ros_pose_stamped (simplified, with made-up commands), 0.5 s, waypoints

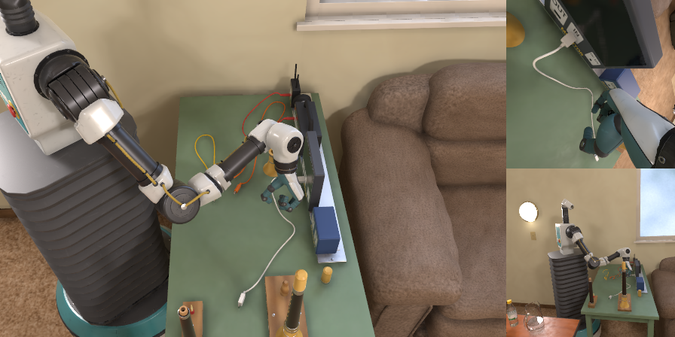R 342 -466 862, -64 9 -76, 60 -57 -57, 17, tips 17 24 106, 17 70 108, 6 43 74, -10 40 66, -21 39 59. Base. Camera -209 -996 1922, 43 48 -76, 76 -65 1
pose: {position: {x: 0.3418, y: -0.4660, z: 0.8617}, orientation: {x: -0.839, y: -0.422, z: 0.283, w: 0.197}}
gripper: {position: 0.0172}
thumb: {thumb_x: 0.0170, thumb_y: 0.0244, thumb_z: 0.1060}
index: {index_x: 0.0169, index_y: 0.0697, index_z: 0.1077}
middle: {middle_x: 0.0065, middle_y: 0.0434, middle_z: 0.0740}
ring: {ring_x: -0.0098, ring_y: 0.0398, ring_z: 0.0663}
little: {little_x: -0.0212, little_y: 0.0391, little_z: 0.0594}
base: {forward: 0.0000, left: 0.0000, turn_left: 0.000}

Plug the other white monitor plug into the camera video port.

pose: {position: {x: 0.3030, y: -0.4877, z: 0.8552}, orientation: {x: -0.660, y: -0.618, z: 0.334, w: 0.265}}
thumb: {thumb_x: 0.0169, thumb_y: 0.0242, thumb_z: 0.1061}
index: {index_x: 0.0165, index_y: 0.0694, index_z: 0.1071}
middle: {middle_x: 0.0065, middle_y: 0.0435, middle_z: 0.0741}
ring: {ring_x: -0.0098, ring_y: 0.0399, ring_z: 0.0664}
little: {little_x: -0.0210, little_y: 0.0391, little_z: 0.0595}
base: {forward: 0.0001, left: -0.0001, turn_left: 0.000}
